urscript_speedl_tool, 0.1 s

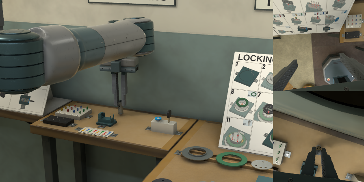R -68 539 1540, 0 100 0, 96 0 -27, 16. L -525 284 1528, 0 100 0, 94 0 -35, 128. Camera 590, -1 31 95, 100 2 0

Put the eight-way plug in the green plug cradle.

speedl(in_tool([-0.001, -0.002, -0.016, -0.01, 0.00, 1.42]), a=5) # right
rq_move(255) # right
speedl(in_tool([0.000, 0.000, 0.000, 0.00, 0.00, 0.00]), a=5) # left
rq_move(0) # left
